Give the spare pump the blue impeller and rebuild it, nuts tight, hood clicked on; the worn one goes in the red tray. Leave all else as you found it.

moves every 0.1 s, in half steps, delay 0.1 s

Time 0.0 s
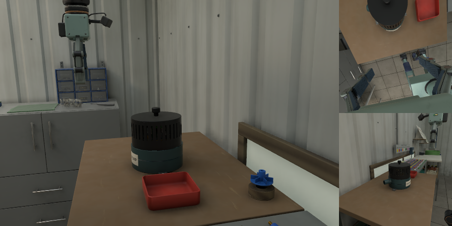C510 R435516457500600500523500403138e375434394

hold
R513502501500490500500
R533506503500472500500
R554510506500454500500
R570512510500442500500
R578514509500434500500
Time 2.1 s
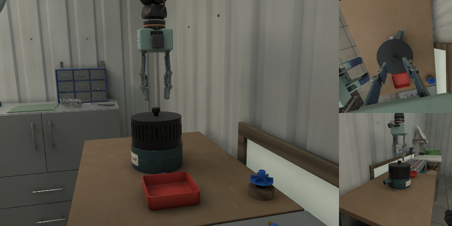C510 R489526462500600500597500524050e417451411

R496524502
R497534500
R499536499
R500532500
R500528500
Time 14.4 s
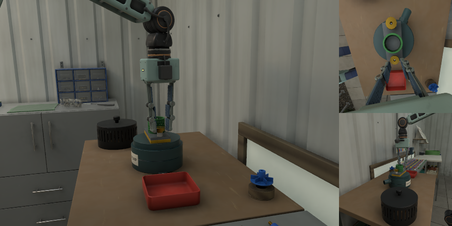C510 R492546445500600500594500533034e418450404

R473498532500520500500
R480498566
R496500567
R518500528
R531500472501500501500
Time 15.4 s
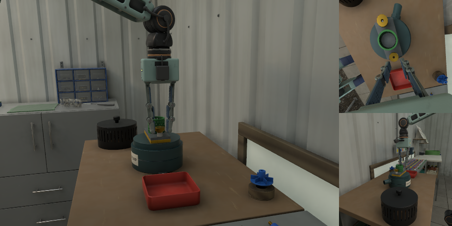C510 R490546444500600500598500520035e417449405

R496498567
R517500529
R533500473
R524502435
R504500439
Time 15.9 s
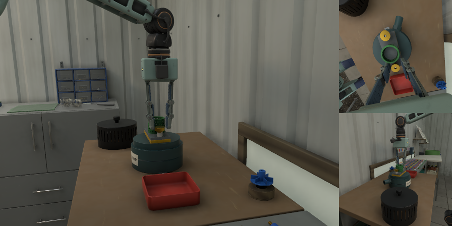C510 R492546450498600500598502521035e420451406

R480500474
R466500531
R479500565
R496500567
R517500529
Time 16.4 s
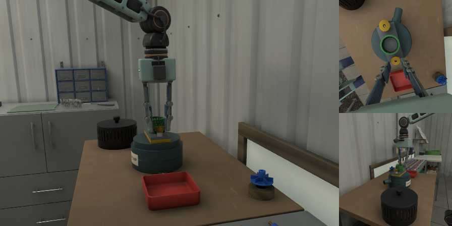C510 R490546452501600500598499520034e418451408

R531500472
R525500434
R506500437
R480500474
R465500530
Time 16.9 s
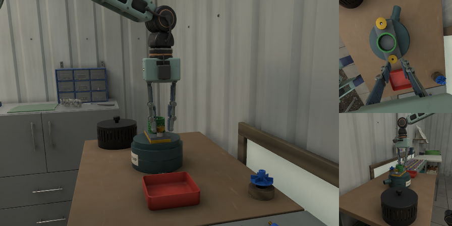C510 R492546444499600500598501521034e417449404

R477498563
R494498568
R517500529
R533500470
R524500435
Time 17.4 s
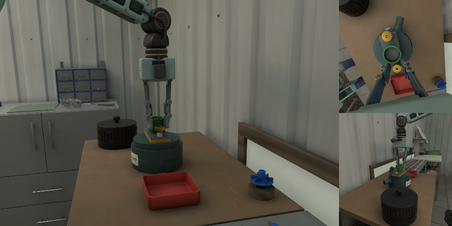C510 R491546454499600500598501521035e420452408

R505500442
R480500474
R466500528
R477500563
R496500567
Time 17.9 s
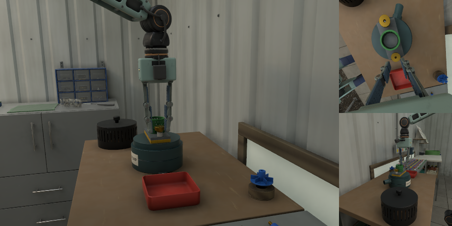C510 R490546447501600500598499520036e417449406

R517500529
R531500472
R524500435
R506500437
R480500474
